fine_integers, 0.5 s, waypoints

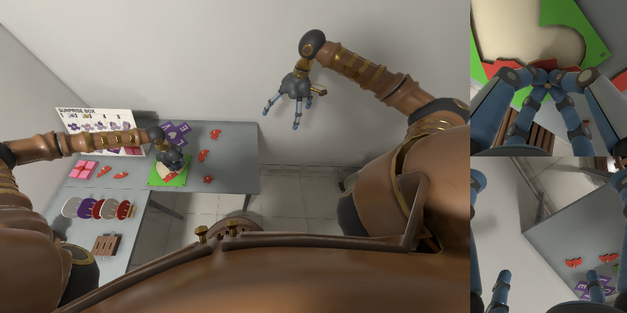R 611 -371 1129, 0 0 -100, 0 100 0, 195, tips 0 -110 179, 109 0 179, 0 109 179, -109 0 179. L 560 240 862, -1 0 -100, 98 -21 -1, 8, tips 0 13 179, 15 0 179, 0 -14 179, -13 0 179. Base. Camera 101 -14 1686, 47 -9 -88, -19 -98 0
61065,-37120,112909,-1,-31391,-26,19540,0,-10964,17891,10940,2,17898,1,10943,17897,-10941,2,17898,56010,24050,86191,-24361,-19778,89,754,0,1284,17863,1451,-25,17864,36,-1430,17899,-1299,-5,17865,0,0,0

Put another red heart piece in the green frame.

61089,-37196,112893,0,-31401,-16,19540,0,-10955,17894,10935,2,17900,1,10935,17900,-10935,2,17900,55959,24138,84483,-24391,-19720,88,0,0,790,17611,838,-89,17552,38,-636,17453,-544,42,17450,18,61,-8
